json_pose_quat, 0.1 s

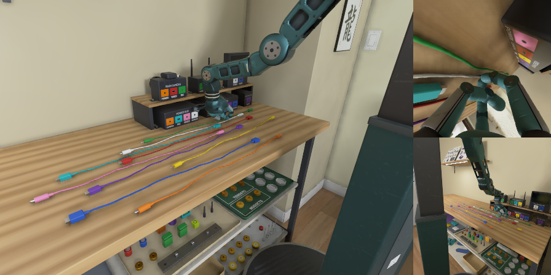R 526 97 16, 30 -64 -71, 29 -64 71, 12, tips 0 29 106, 6 3 148, -6 3 148. Base. Camera -311 623 370, 81 -41 -42, -45 -89 1
{"arm": {"position": [0.526, 0.097, 0.016], "rotation": [0.374, 0.903, 0.195, 0.085], "gripper": 0.012, "thumb": [0.000, 0.029, 0.106], "index": [0.006, 0.003, 0.148], "middle": [-0.006, 0.003, 0.148]}, "base": [0.000, 0.000, 0.000]}

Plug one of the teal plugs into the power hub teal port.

{"arm": {"position": [0.525, 0.097, 0.007], "rotation": [0.373, 0.903, 0.195, 0.085], "gripper": 0.008, "thumb": [0.000, 0.029, 0.105], "index": [-0.003, -0.002, 0.143], "middle": [0.003, -0.002, 0.143]}}
